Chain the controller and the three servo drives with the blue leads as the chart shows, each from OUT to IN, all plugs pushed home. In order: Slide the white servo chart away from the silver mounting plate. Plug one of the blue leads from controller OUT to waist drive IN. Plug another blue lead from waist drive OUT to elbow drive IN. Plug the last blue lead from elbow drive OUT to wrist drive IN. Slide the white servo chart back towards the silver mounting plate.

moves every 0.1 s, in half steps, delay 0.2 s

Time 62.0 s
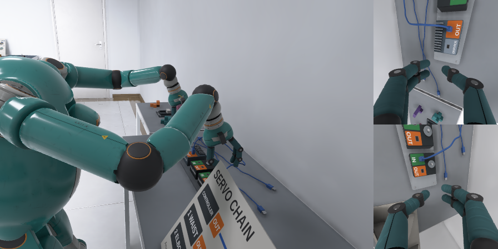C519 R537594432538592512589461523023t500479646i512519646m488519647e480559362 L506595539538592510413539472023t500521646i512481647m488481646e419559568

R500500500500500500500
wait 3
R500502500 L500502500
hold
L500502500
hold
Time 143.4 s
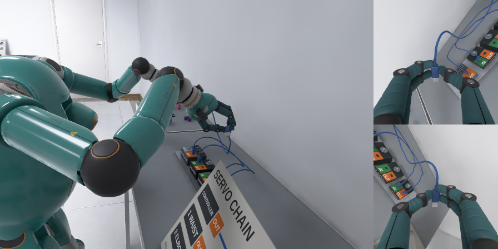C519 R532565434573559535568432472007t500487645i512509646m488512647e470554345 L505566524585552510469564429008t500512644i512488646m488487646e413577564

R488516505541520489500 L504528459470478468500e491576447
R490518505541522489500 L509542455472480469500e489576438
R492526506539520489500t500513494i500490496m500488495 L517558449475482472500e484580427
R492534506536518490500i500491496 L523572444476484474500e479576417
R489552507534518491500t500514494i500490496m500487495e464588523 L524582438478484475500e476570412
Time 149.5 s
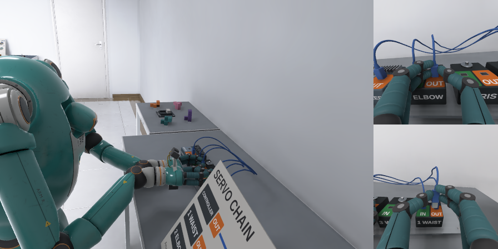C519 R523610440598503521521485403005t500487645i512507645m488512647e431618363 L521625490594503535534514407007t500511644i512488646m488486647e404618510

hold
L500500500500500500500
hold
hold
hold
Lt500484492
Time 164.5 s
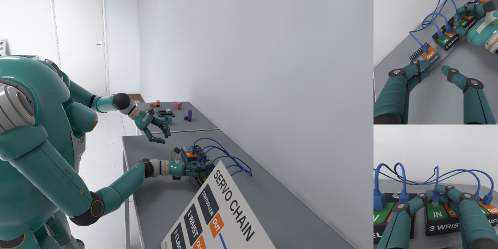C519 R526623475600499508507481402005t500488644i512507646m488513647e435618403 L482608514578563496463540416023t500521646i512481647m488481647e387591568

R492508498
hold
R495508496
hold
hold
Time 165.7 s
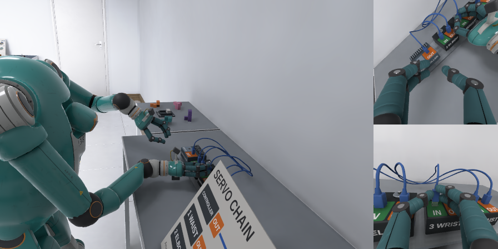C519 R525624475600499508507481402005t500488644i512508646m488513647e435619403 L482607514578563496464541416023t500521646i512481647m488481647e387591568

R497514497
hold
R499514498
R499512498
hold
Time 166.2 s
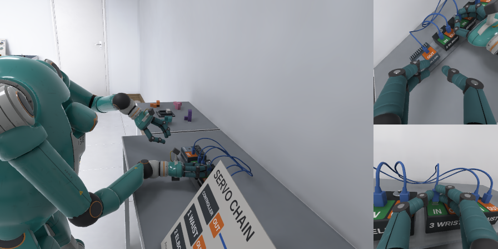C519 R525624475600499508507481402005t500488644i512507645m488513647e435619403 L482607514578563496464541416023t500521646i512481647m488481647e387591568

hold
hold
hold
hold
hold
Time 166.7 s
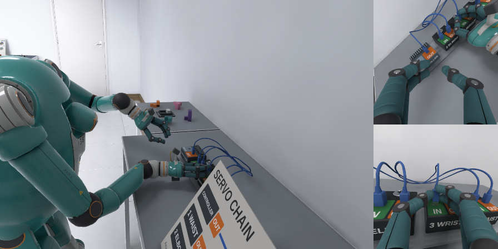C519 R525624475600499508507481402005t500488644i512508645m488513647e435619403 L482607514578563496464541416023t500521646i512481647m488481647e387591568

R499516498499500504500
R499522498498500506500
R499526498498500508500
R499530498497500510500
R499530496
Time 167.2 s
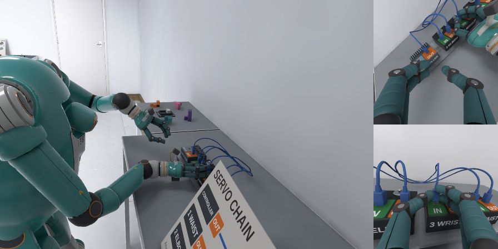C519 R525625475600499508507480402005t500488644i512508646m488513647e435619403 L482607514578563497464541416023t500521646i512481647m488481647e387591568

R499534496
R501534496500500508500
hold
R503526497498500508500
R503524497
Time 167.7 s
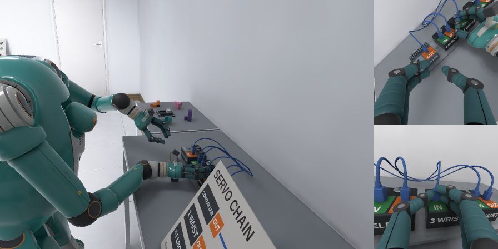C519 R524626475600501508508480402005t500489644i512509645m488514647e434619403 L482608514578563496464541416023t500521646i512481647m488481647e387591568

R503514497
R503506497
R503504497
hold
hold
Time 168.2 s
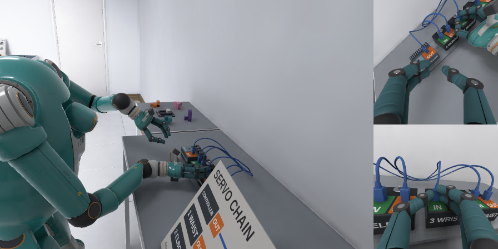C519 R524626474600503508508480402005t500489644i512509645m488513647e434619403 L482608514578563497464541416023t500521646i512481647m488481647e387591568

hold
Rt500512494i500491496m500487495 Lt500503500i500496500m500496500
Rt500504498i500497499m500496499 Lt500511500i500488500m500488500
R502504499t500499500i500501500m500501500 Li500489500
Rt500498500i500503500m500502500
Rt500497500i500504501m500503500
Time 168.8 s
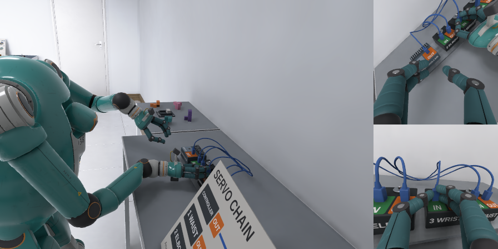C519 R524626474600504508508480402006t500488644i512508645m488513647e433619403 L482607514578563497464541416030t500524646i512477647m488477647e387591568

Rt500496500i500505501m500504500
Rt500494500i500510501m500504499
Rt500496501i500512502
Ri500511502
Ri500507502
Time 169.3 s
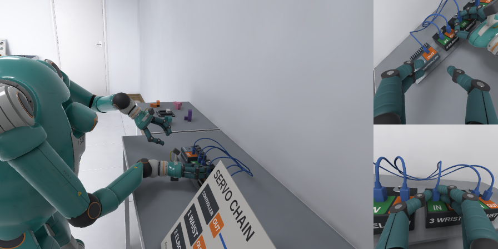C519 R524626474600504508508480402015t500483645i512512645m488518647e433619403 L482607514578563497464541416045t500532646i512469647m488469647e387591568

Rt500499500i500501500
R498500499i500498500
R494500498i500497499
R487500496
R479500494
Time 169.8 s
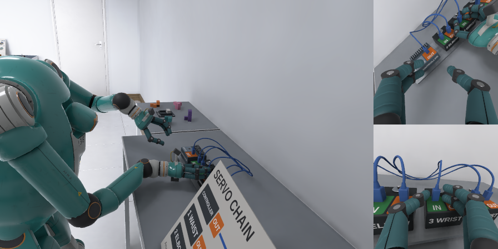C519 R524626474600504508508480402023t500480645i512521647m488519647e434619403 L482607514578563497464541416045t500532646i512469647m488469647e387591568

R474494490498498501500i500499500
R471488485493496504500e488510471
R475474480488492507500e493508458 L501496498
R478462475480486511500 L502492492498502499500
R486448471473482513500 L507492475491508502500
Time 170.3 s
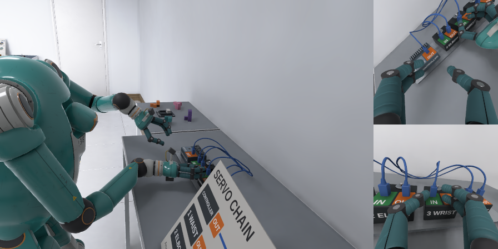C519 R519624472599506509510477403023t500480645i512519646m488519647e430621399 L482607514578563496464541416045t500532646i512469647m488469647e387591568

R491442468468478516500 L512494458484514506500
R493438467468476518500e546480445 L519494435474522509500
R494438469465476519500e558468450 L525496414467528511500
R499438468465476519500e566460459 L529496400463532512500
R503438468465474519500e571452465 L531494394461534513500
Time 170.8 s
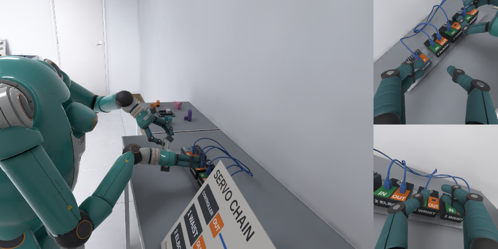C519 R515611464595523523530458415022t500480645i512519646m488519647e435620385 L485605505575564481454529416045t500532646i512469647m488469647e392591567

R510444465465474519500e574446468 L532496391458534515500
R518442466466476517500e577436473 L532494391459534513500
R523444465465476519500 L532496391459534513500
R527444464465476519500 L532496391459534513500
R530444463467476520500 L532496391461536513500
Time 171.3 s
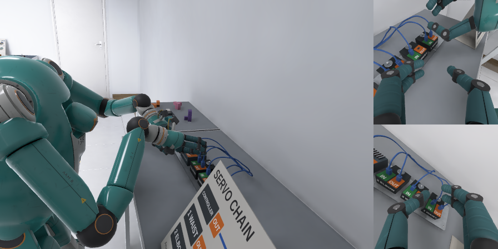C519 R517595456583547532556442441022t500480645i512519646m488520647e454607375 L493603475555557439429494430045t500532646i512469647m488469647e406593557

R530444463467476520500 L532496391461536513500
R530444463465476519500 L530496390461532513500
R531444465465476519500 L530498392463530512500
R529444465465476519500e545404495 L524502399470526510500
R529446465465476519500e540390485 L519508406477518508500
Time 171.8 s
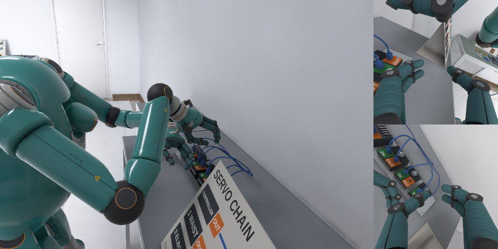C519 R524580446565569530576440475022t500480645i512519646m488520647e470586371 L501601445524533409414464464045t500532646i512469647m488469647e423597534

R529446465465476519500e532380482 L515514415488510505500
R529446465467476520500e524382488 L511518422496504501500
R526450468472480517500e515398498 L507518435
R522460473475482514500e509418505 L506518445
R516470482483486509500e507440506 L505512462
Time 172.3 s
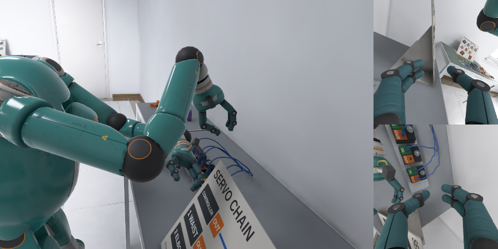C519 R531566436546587518587452511022t500480645i512519646m488520647e480556369 L506603420508516402412454486045t500532646i512469647m488469647e433594508

R510480488488492507500e503462505 L503508476
Re501482502 L501506490
R502494499
hold
L500500500
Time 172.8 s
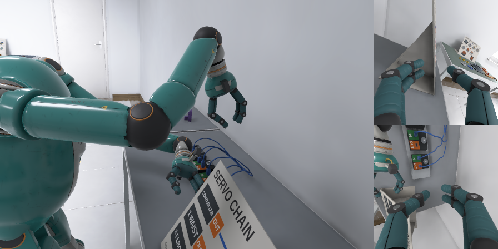C519 R535558431537592509589462526022t500480645i512519646m488520647e482542370 L507606411508516402412454485045t500532646i512469647m488469647e434592500

hold
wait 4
R504500501
hold
hold
hold
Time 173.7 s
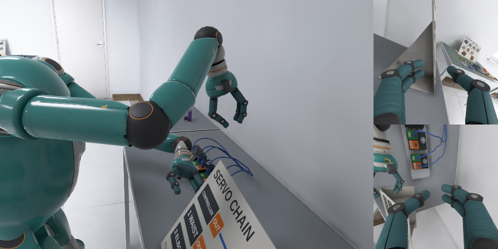C519 R535559431537592509589462526022t500480645i512519646m488520647e482542370 L506606411508516402413454485045t500532646i512469647m488469647e434593500

L503502490
L504504480
R502502501 L506506464
L508508450
R500500500 L510510445
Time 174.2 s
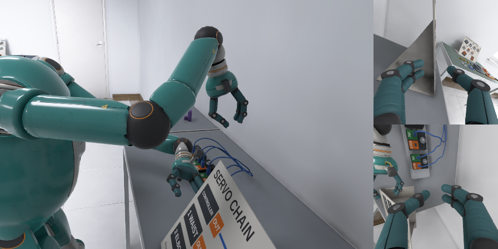C519 R536558431537592509589462526022t500480645i512519646m488520647e482542370 L507607408508516402413454485045t500532646i512469647m488469647e435592498

L509512448499498502500
L507508461
L504506472
hold
L501502496
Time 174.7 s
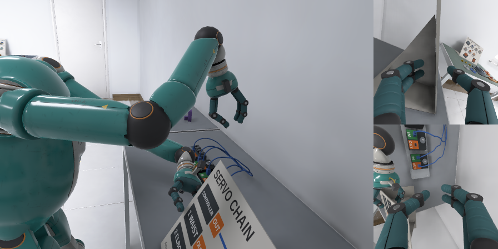C519 R536559431537592509589462526022t500480645i512519646m488520647e482542370 L509609395508515402413453485045t500532646i512469647m488469647e438582483

hold
hold
Lt500495500i500504500m500505500
Lt500494500i500505500m500506500
Lt500494500i500505500
Lt500494500i500505500m500506500
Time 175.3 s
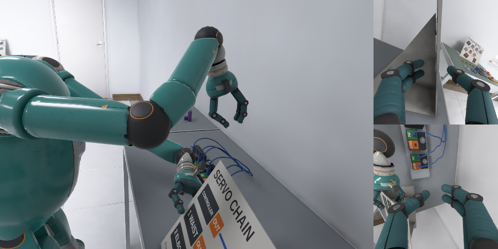C519 R536559431537592509589462526022t500480645i512519646m488520647e482542370 L509610394509516402413453485044t500531646i512470647m488470647e438579480

Lt500494500i500505500m500506500
Lt500494500i500505500m500506500
Lt500494500i500505500m500506500
Lt500494500i500505500m500506500
Lt500494500i500505500m500506500
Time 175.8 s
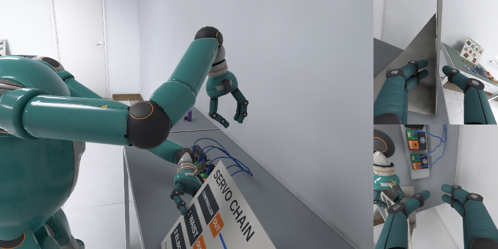C519 R536559431537592509589462526022t500480645i512519646m488520647e482542370 L509610394509516402413453485026t500521646i512478647m488479647e438579480

Lt500494500i500505500m500506500
Lt500494500i500505500m500506500
Lt500494500i500505500m500506500
Lt500499500i500505500m500506500
Li500505500m500506499
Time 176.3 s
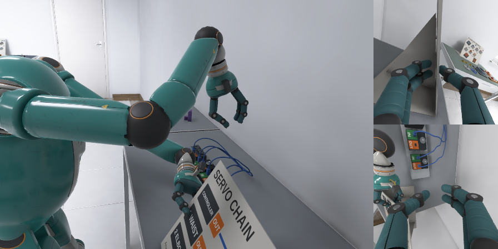C519 R536559431537592509589462526022t500480645i512519646m488520647e482542370 L509610394509516402413453485009t500512646i512485647m488487647e438579480

Lt500501499i500505500m500505499
Li500505500
Li500505500
Lt500494498i500502499m500503499
Lt500487495i500506496m500508496
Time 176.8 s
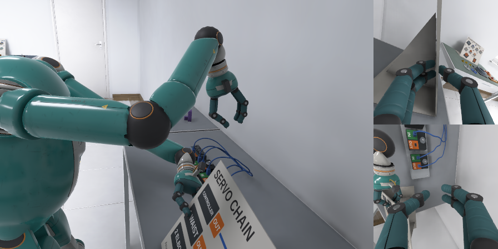C519 R536559431537592509589462526022t500480645i512519646m488520647e482542370 L509610394509516402413453485002t500512646i512492647m488494647e438579480

Lt500481491i500511493m500513493
Lt500482491i500513494m500514493
Lt500482491m500515493
hold
Li500512494
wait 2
L498500499
L492500500500498500500
L484500497500494500500
L474500496498492499500
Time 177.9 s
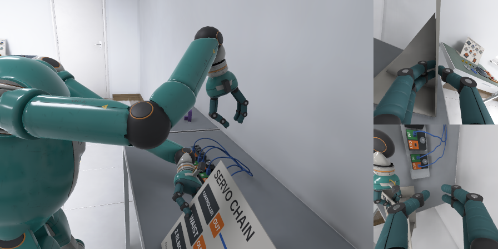C519 R536559431537592509589462526022t500480645i512519646m488520647e482542370 L509610394509516402413453484000t500509645i512494646m488495646e438580480

L466500502498492499500
L463500514498492499500
L461500534500492500500
L461500553500494500500
L464500573
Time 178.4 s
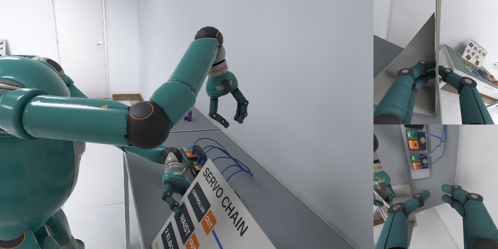C519 R536559431537592509589462526022t500480645i512519646m488520647e482542370 L502610396517516403414453478000t500509645i512494646m488495646e430596492

L468500588e465532583
L471502598498500499500e464524587
L470502602e459520582
L469500604
L471502604499502502500
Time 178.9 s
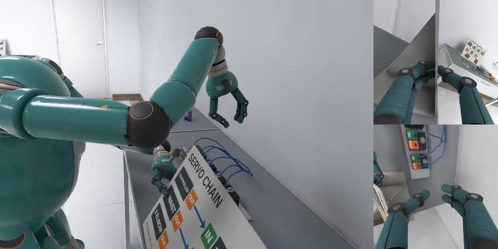C519 R536558431537592509589462526022t500480645i512519646m488520647e482542370 L493610418520516403415454475000t500509645i512494646m488495646e420607513

L472502602
L472502602
L473502605
L473502607
L473502605t500483491m500516491
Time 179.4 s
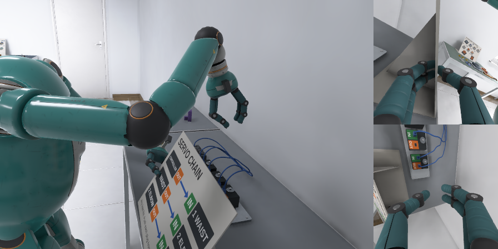C519 R536559431537592509589462526022t500480645i512519646m488520647e481542370 L484610445519516403415453476000t500509645i512494646m488495646e408610532

L473502605
L473502605
L473502607
L473502607
L473502605
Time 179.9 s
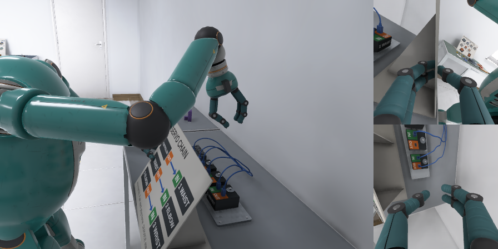C519 R536559431537592509589462526022t500480645i512519646m488520647e481542370 L476610472519516403415453476000t500509645i512494646m488495646e395609547

L474502601
L476502597499500502500i500511495m500515492
L479502586
L482502568
L488502547
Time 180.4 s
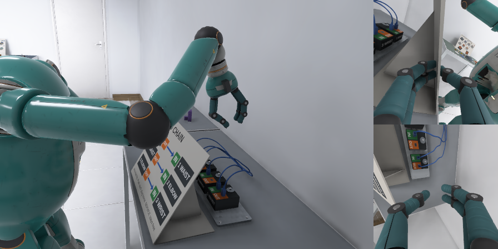C519 R536559431537592509589462526022t500480645i512519646m488520647e481542370 L469610499519516403415453476000t500510645i512495645m488496646e384605557

L495500532
L499500516
L500502508
hold
L501502502
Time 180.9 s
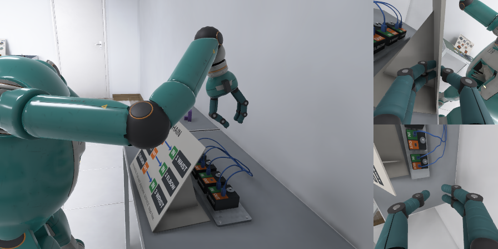C519 R536559431537592509589462526022t500480645i512519646m488520647e481542370 L466610508519516403415453476000t500510645i512495645m488496646e381603560

R500496500 L500500500
hold
hold
hold
R496484499501500498500 L500500500t500482491i500510496
hold
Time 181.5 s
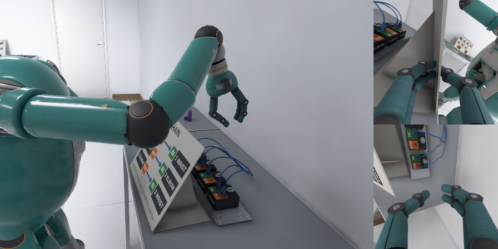C519 R536558431537592509589462526022t500480645i512519646m488520647e481542370 L466610507519516403415453476000t500510645i512495645m488496646e380603560

hold
hold
Li500509496m500514493
Lt500491496i500505498m500507497
Lt500501500i500499500m500500501
Lt500502500i500498500m500498500
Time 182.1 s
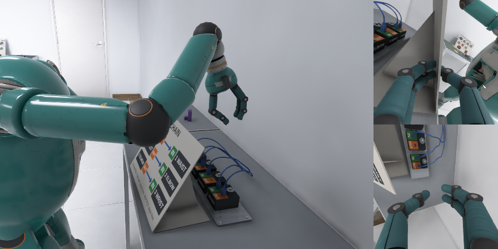C519 R535556431538592509588461526022t500480645i512519646m488520647e481541370 L466610508519516403415453476000t500511646i512494646m488495646e380603560

Lt500502500i500497500m500497500
Lt500503500i500496500m500496500
Lt500508500i500491501m500489500
Lt500516500i500483501m500481501
Lt500517500i500480501m500479501
Li500485500m500485500
hold
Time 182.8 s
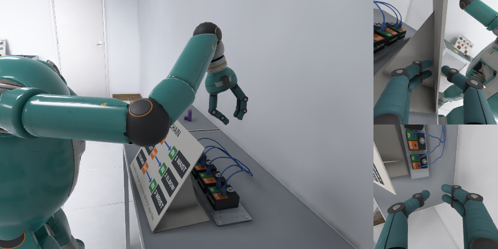C519 R535556431538592509588461526022t500480645i512519646m488520647e481541370 L466610507519516403415453476025t500523646i512481647m488481647e380603560

hold
Lm500498500
Li500499500
hold
L501500504
L502500509
L501498519
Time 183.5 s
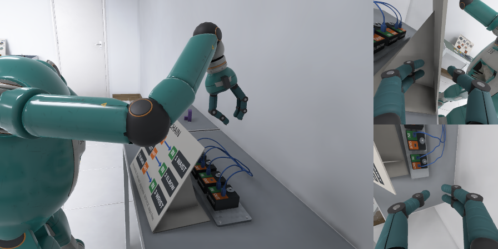C519 R535556431538592509588461526022t500480645i512519646m488520647e481541370 L466610507519516403415453476046t500532646i512469647m488469647e380603560

L496496528
L492492541
L489490553
L488480563
L486468569
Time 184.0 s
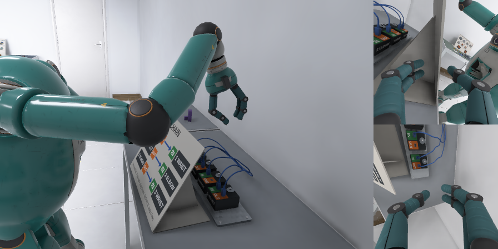C519 R535556431538592509588461526022t500480645i512519646m488520647e481541370 L465608515519516403415453476046t500532646i512469647m488469647e380601562

L485456564
L485450558
L487456544
L491468531
L497480518
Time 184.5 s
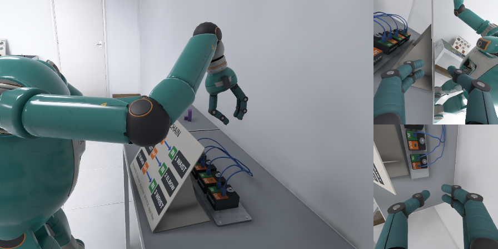C519 R535556431538592509588461526022t500480645i512519646m488520647e481541370 L461598532519516403415453476046t500532646i512469647m488469647e378594568

hold
hold
hold
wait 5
L500502500
L500504500
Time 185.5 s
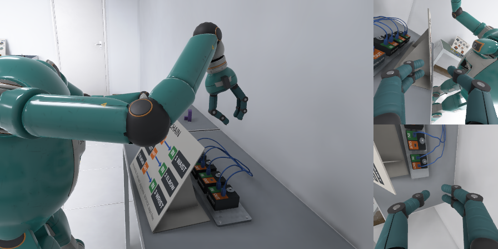C519 R535556431538592509588461526022t500480645i512519646m488520647e481541370 L460595535519516403415453476046t500532646i512469647m488469647e378591570

hold
hold
hold
hold
hold
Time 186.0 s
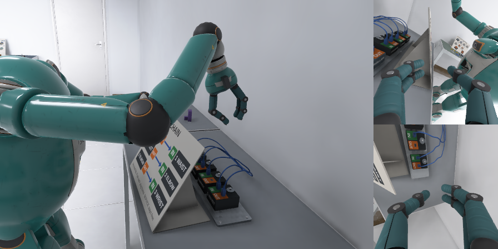C519 R535556431538592509588461526022t500480645i512519646m488520647e481541370 L460595535519515403415453476046t500532646i512469647m488469647e378592570

hold
hold
hold
hold
hold
